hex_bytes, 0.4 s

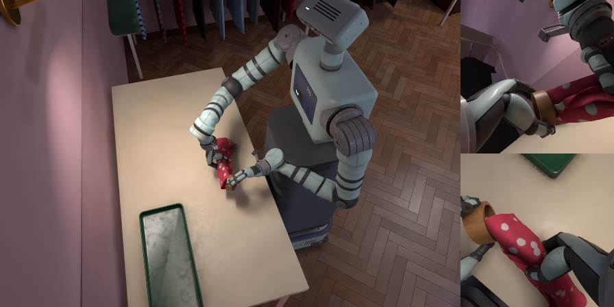R -20 1051 709, 79 61 2, -60 77 -21, 16, tips 12 23 104, 18 52 105, 3 53 105. L 8 1031 608, -78 52 -36, 31 81 50, 57, tips 12 -5 105, 18 -75 106, 4 -74 105. Base. Camera 1133, 0 81 59, 100 0 0

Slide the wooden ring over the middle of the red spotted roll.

800800800800800800FB180080080080080080080080080082E7F78127D57D2A7F7AD8008008008008008008048077F3800800800
